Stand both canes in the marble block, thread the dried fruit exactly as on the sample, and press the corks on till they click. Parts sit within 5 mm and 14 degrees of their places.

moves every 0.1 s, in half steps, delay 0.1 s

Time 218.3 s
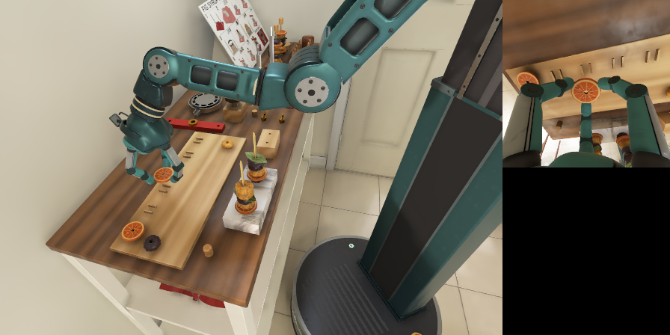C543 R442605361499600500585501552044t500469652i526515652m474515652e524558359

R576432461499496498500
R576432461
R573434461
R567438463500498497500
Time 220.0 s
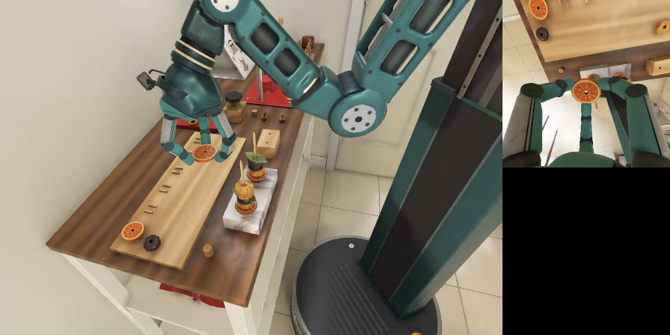C543 R470579346500600500583500555043t500470652i525515652m474515652e536564353

R503500500i494495497m506495498
R514500499i494495497m506495498
R526500498i494494498m506495498
R542500496i494494498m506495498
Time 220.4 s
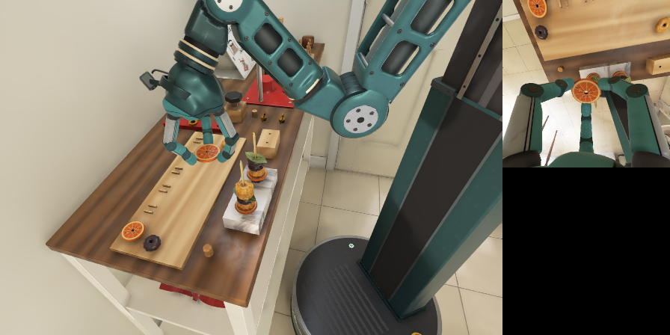C543 R473579346500600500583500555043t500470652i525515652m474515652e538565353

R555500497i494494498m506495498
R555500497i494494498m506495498
R545502497i494494498m506495498
R530506497i494494498m506495498
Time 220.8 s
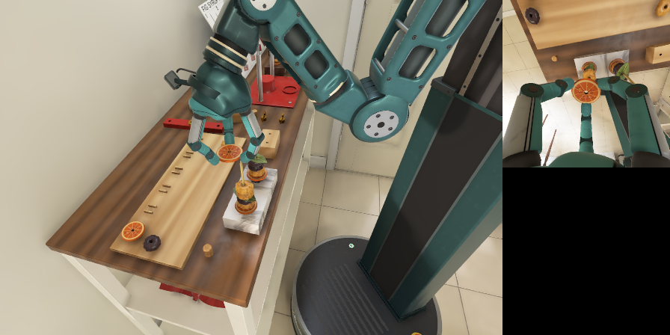C543 R484579345499600500583501555043t500470652i525515652m474515652e547567352

R517510500i494494498m506495498
R506512501i494494497m506495497
R503516500i494494497m506495497
R500522500i494494497m506494498
